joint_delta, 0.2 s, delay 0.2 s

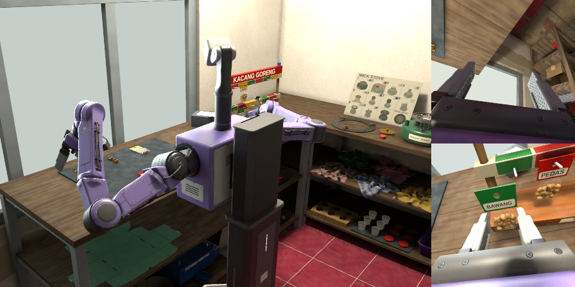R joints 103 125 79 108 96 39 -36, 426 -629 900, 88 -3 -48, -4 -100 -2, 47. L joints 155 107 72 132 -33 -150 104, 355 444 1031, 47 17 -87, -34 94 0, 94. Torso joints 613. Base. Camera -858 1110 1621, 60 -71 -37, -76 -65 1

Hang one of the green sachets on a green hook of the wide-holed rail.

R556432423404541429473496 L499500502500502498501500 B500500500
